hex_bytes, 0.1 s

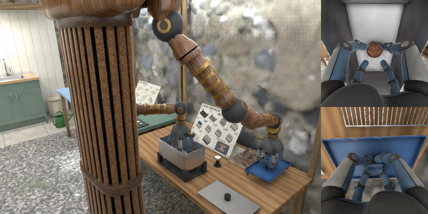R 604 783 1183, 1 100 0, 99 -1 -15, 14, tips 0 -17 177, 16 -3 176, -2 16 176, -17 3 176. L 104 744 1317, 0 100 -1, -16 -1 -99, 66, tips 0 43 178, 43 0 179, 0 -43 179, -42 0 179. Base. Camera 862, -1 32 95, 100 4 0

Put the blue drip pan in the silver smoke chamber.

84576373E7FB805787FFF7FA8197F37E08017ED8067E67ED8207FE7ED7F77C46FE8008077C8A88800800800800800800800800800800800800800800800
